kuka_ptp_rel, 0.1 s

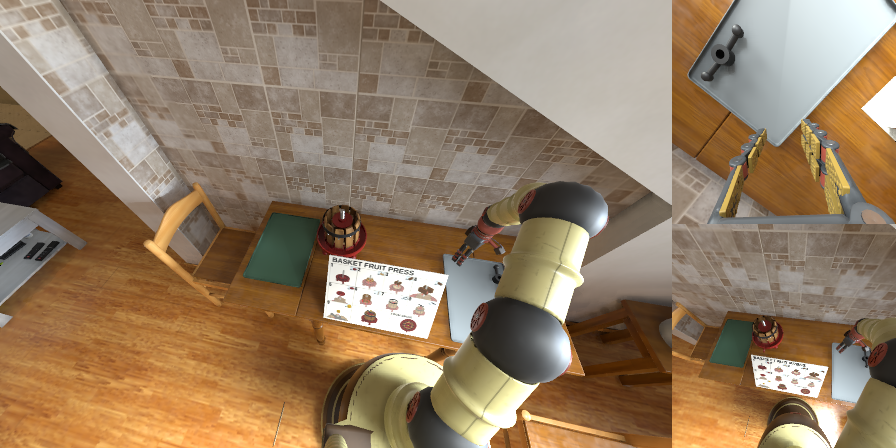R joints 28 37 24 80 -1 37 -64, 607 -306 866, 1 -2 -100, -61 79 -2, 56. Torso joints 265. Base. Camera 54 194 1749, 61 6 -79, 9 -100 0

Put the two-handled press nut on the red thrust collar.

PTP_REL {A1 2.28, A2 2.31, A3 -0.59, A4 -2.45, A5 0.17, A6 0.95, A7 4.24}
